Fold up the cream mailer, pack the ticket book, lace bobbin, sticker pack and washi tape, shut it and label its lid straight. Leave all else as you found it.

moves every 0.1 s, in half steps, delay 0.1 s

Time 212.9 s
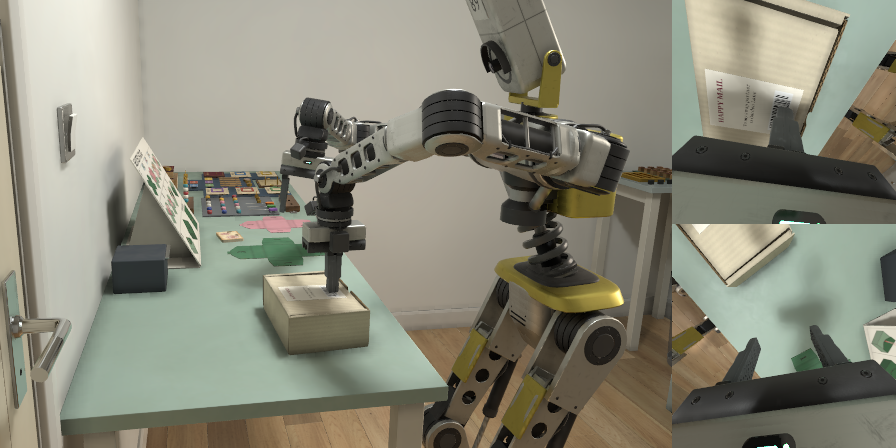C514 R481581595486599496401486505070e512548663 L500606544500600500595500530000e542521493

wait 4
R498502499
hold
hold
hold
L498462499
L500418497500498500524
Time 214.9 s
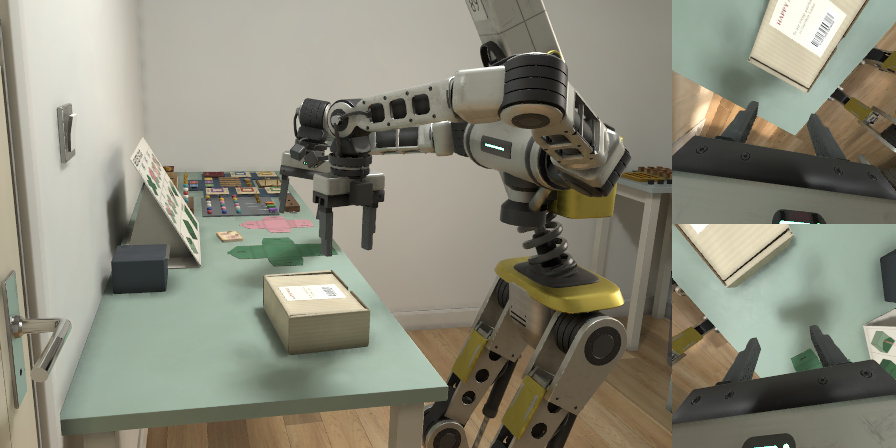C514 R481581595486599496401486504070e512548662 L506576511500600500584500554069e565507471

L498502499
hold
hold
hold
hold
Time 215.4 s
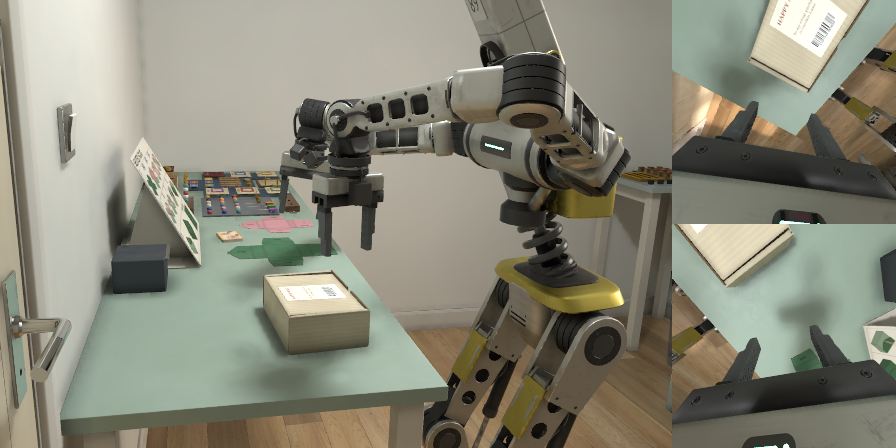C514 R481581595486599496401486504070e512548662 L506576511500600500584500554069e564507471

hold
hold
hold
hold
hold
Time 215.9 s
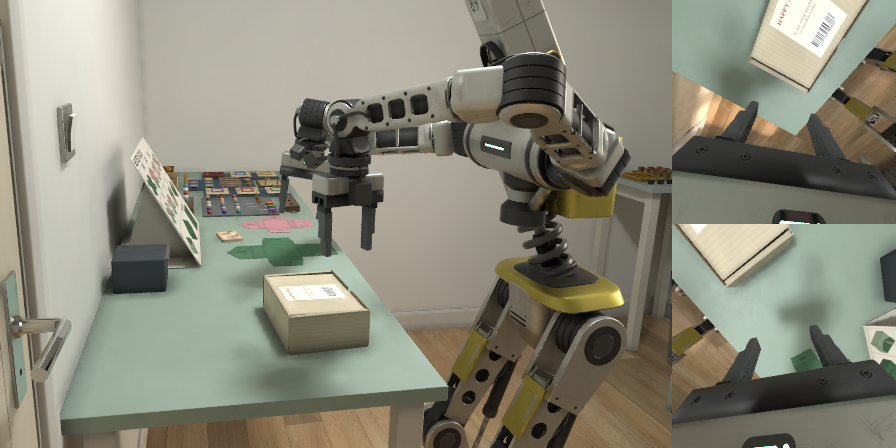C514 R481581595486599496401486504070e512548662 L506576511500600500584500554069e564507471

done
